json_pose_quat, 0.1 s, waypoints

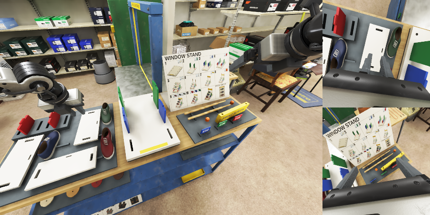R 467 -279 1181, 69 1 -73, 1 -100 0, 110. L 450 348 994, 32 11 -94, 34 -94 0, 24. Base. Camera 122 1 1338, 72 0 -69, 1 -100 0
{"right": {"position": [0.467, -0.279, 1.181], "rotation": [0.002, -0.930, -0.002, -0.369], "gripper": 0.110}, "left": {"position": [0.450, 0.348, 0.994], "rotation": [0.029, -0.970, -0.169, -0.171], "gripper": 0.024}, "base": [0.000, 0.000, 0.000]}

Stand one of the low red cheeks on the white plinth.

{"right": {"rotation": [-0.001, -0.930, 0.002, -0.368]}, "left": {"position": [0.453, 0.410, 0.988], "rotation": [0.026, -0.971, -0.170, -0.167]}}
